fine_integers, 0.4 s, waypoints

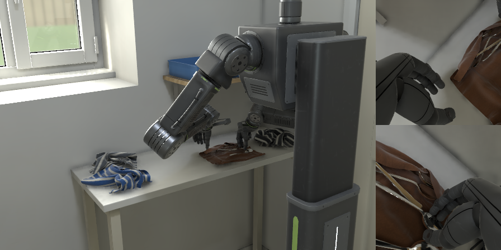R 468 -171 819, 2 0 -100, 98 -21 2, 21, tips 13 23 105, 20 56 105, 5 57 105, -8 34 56, -18 33 50. L 431 52 887, 14 -13 -98, -94 30 -17, 30, tips 13 -18 104, 18 -61 105, 3 -61 105, -11 -61 102, -23 -62 92. Base. Camera -828 902 1420, 82 -50 -29, -53 -85 -3
46819,-17085,81898,24315,19687,174,2065,1269,2298,10481,2008,5597,10531,504,5650,10539,-821,3357,5553,-1822,3258,5007,43119,5248,88710,-18135,25055,-2960,2985,1285,-1811,10424,1760,-6055,10523,308,-6057,10495,-1070,-6099,10208,-2291,-6230,9210,0,0,0

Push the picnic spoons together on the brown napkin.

46832,-17109,81544,24116,19524,557,1678,1276,2239,10486,1974,5442,10557,504,4865,10546,-829,3354,5472,-1798,3258,4975,43117,5218,88716,-18138,25056,-2954,2987,1310,-1809,10426,1757,-6062,10521,311,-6064,10491,-1067,-6106,10205,-2285,-6248,9209,-2,6,-3
